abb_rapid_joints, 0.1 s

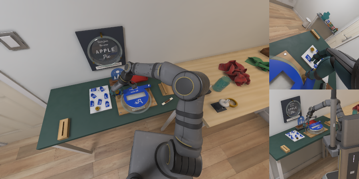R joints 1 38 46 94 13 52 -88, 367 330 900, 1 0 -100, -44 90 0, 34, tips 13 15 104, 20 62 105, 5 62 105. Torso joints 497. Base. Camera 12 169 1460, 59 8 -80, 13 -99 0
MoveAbsJ [1.4,37.8,46.0,93.6,12.7,51.6,-87.6], vmax, fine, tool0;
g_MoveTo 33.9;
Set_thumb [12.7,15.5,104.4];
Set_index [20.2,61.7,105.3];
Set_middle [5.2,62.2,105.1];
Set_torso [496.7];
Set_base [0.0,0.0,0.0];

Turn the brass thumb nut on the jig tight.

MoveAbsJ [1.3,41.9,43.7,86.1,10.9,56.6,-89.0], vmax, fine, tool0;
g_MoveTo 31.1;
Set_thumb [13.7,17.5,104.4];
Set_index [20.2,61.7,105.2];
Set_middle [5.0,62.2,104.9];
Set_base [-0.2,0.1,0.0];
